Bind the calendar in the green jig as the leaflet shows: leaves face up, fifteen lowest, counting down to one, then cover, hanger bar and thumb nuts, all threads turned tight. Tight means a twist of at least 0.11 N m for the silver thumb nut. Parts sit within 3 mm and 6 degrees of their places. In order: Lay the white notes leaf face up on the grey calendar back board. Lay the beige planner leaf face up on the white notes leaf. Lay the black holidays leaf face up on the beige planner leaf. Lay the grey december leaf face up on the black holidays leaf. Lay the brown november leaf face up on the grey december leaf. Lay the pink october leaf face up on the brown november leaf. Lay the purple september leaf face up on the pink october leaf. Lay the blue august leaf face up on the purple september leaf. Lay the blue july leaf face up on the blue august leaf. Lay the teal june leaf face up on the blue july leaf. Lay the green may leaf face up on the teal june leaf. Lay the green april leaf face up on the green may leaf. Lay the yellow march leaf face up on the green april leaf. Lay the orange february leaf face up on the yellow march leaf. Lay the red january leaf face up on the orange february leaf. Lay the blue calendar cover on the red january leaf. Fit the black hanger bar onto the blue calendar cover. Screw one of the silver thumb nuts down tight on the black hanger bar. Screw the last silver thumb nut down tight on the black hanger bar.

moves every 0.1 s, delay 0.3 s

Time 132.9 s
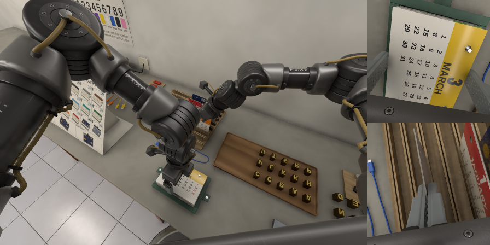C550 R513625362451582530555502583001e605553326 L497636298499600499550501587104e453529316 E494550

hold
R500499500
R500493500
R500484500
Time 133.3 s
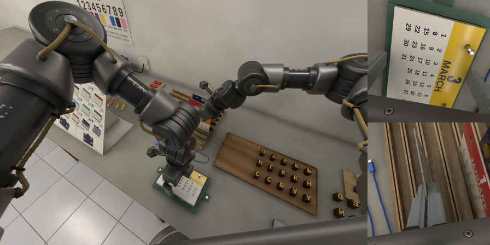C550 R513625362451582530555502584001e605553326 L497636298499600499550501587110e453529317 E494550

R500468500
R500455500 L500499499
R499447500e500462497 L499491499
R499448500 L499480501501500500500
R497450500498499501500 L499465509504500498500e489467492
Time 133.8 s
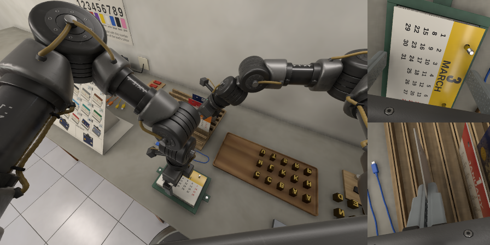C550 R513617362451582530555502583001e606546325 L497636298499600499550501587110e453529316 E494550

R495455499494499503500 L498456519507500496500e481459489
R492472500490499506500 L495458533511500493500e471462489
R488489500487500508500 L494465544515501491500
R487502501485499509500 L493471550517501489500
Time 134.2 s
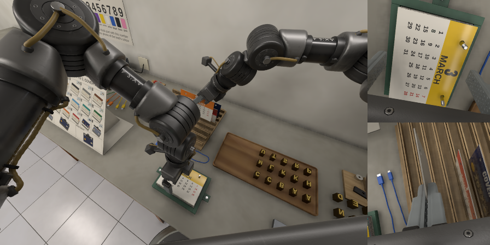C550 R513597362450582529555504584001e606533324 L497627300501600502550498587110e449518314 E494550

R486503502484499510500 L494471552518501489500
R487504501484499510500 L493471551518500489500
R487503500485500510500 L494470549518501490500
R488503500485500510500 L493469549518501489500e463496494
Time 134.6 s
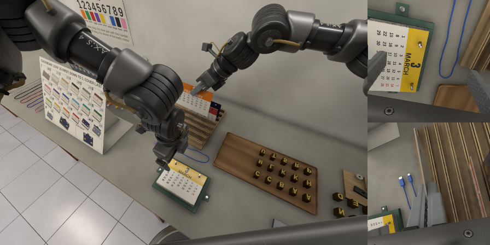C550 R508592362441580514552524582001e605536325 L495613316513597522549475583110e435510311 E494550

R488503500485499510500 L493469549518501489500
R487503500485499510500 L493470551519500489500
R487503501486499510500 L494474549517500490500
R490502501488500508500 L498485542513500492500
